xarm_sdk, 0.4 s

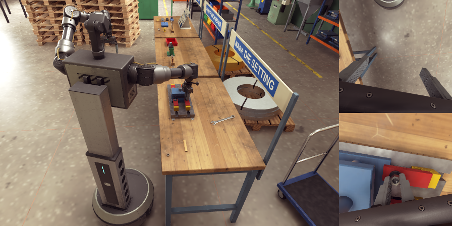R 578 -440 103, 0 0 -100, -76 -65 0, 18. L 590 229 446, 0 0 -100, 0 100 0, 110. Base. Camera -960 -649 1163, 76 18 -62, 24 -97 1
right.set_servo_cartesian([578.4, -439.7, 103.5, 179.8, 0.0, -49.4])
right.set_gripper_position(141)
left.set_servo_cartesian([590.0, 229.5, 446.4, -180.0, 0.0, 180.0])
left.set_gripper_position(850)
base.move(0.0, 0.0, 0.0)

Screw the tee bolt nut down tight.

right.set_servo_cartesian([578.0, -439.9, 103.1, 180.0, -0.4, -104.8])
right.set_gripper_position(80)
left.set_servo_cartesian([589.9, 229.4, 446.5, -180.0, 0.0, 180.0])
